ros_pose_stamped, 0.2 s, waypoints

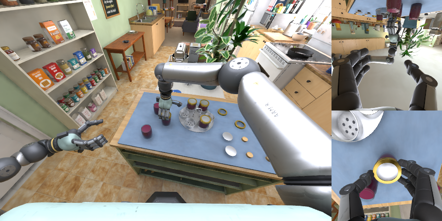R 601 5 990, 0 -2 -100, -96 28 0, 61, tips 0 -39 145, 23 34 146, 0 40 146, -23 33 146. L 394 298 1116, 44 -90 -2, 90 44 1, 83, tips 0 52 145, 23 -49 147, 0 -49 147, -23 -49 147. Base. Camera 132 4 1543, 67 0 -74, 1 -100 0
right_pose: {position: {x: 0.6006, y: 0.0048, z: 0.9901}, orientation: {x: 0.598, y: -0.801, z: 0.006, w: 0.005}}
right_gripper: {position: 0.0609}
right_thumb: {thumb_x: 0.0000, thumb_y: -0.0385, thumb_z: 0.1446}
right_index: {index_x: 0.0230, index_y: 0.0339, index_z: 0.1462}
right_middle: {middle_x: 0.0000, middle_y: 0.0401, middle_z: 0.1464}
right_ring: {ring_x: -0.0230, ring_y: 0.0326, ring_z: 0.1460}
left_pose: {position: {x: 0.3942, y: 0.2981, z: 1.1156}, orientation: {x: 0.382, y: 0.603, z: -0.369, w: 0.595}}
left_gripper: {position: 0.0831}
left_thumb: {thumb_x: 0.0000, thumb_y: 0.0515, thumb_z: 0.1449}
left_index: {index_x: 0.0230, index_y: -0.0494, index_z: 0.1469}
left_middle: {middle_x: 0.0000, middle_y: -0.0493, middle_z: 0.1469}
left_ring: {ring_x: -0.0230, ring_y: -0.0493, ring_z: 0.1469}
base: {forward: 0.0000, left: 0.0000, turn_left: 0.000}

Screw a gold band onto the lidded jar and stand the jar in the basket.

right_pose: {position: {x: 0.6009, y: 0.0029, z: 0.9872}, orientation: {x: 0.394, y: -0.919, z: 0.005, w: 0.007}}
right_gripper: {position: 0.0455}
right_thumb: {thumb_x: 0.0000, thumb_y: -0.0230, thumb_z: 0.1417}
right_index: {index_x: 0.0230, index_y: 0.0272, index_z: 0.1453}
right_middle: {middle_x: 0.0000, middle_y: 0.0255, middle_z: 0.1446}
right_ring: {ring_x: -0.0230, ring_y: 0.0279, ring_z: 0.1453}
left_pose: {position: {x: 0.3947, y: 0.2984, z: 1.1152}, orientation: {x: 0.382, y: 0.603, z: -0.370, w: 0.595}}
left_gripper: {position: 0.0835}
left_thumb: {thumb_x: 0.0000, thumb_y: 0.0513, thumb_z: 0.1449}
left_index: {index_x: 0.0230, index_y: -0.0495, index_z: 0.1468}
left_middle: {middle_x: 0.0000, middle_y: -0.0490, middle_z: 0.1468}
left_ring: {ring_x: -0.0230, ring_y: -0.0494, ring_z: 0.1469}
base: {forward: -0.0001, left: -0.0001, turn_left: 0.000}
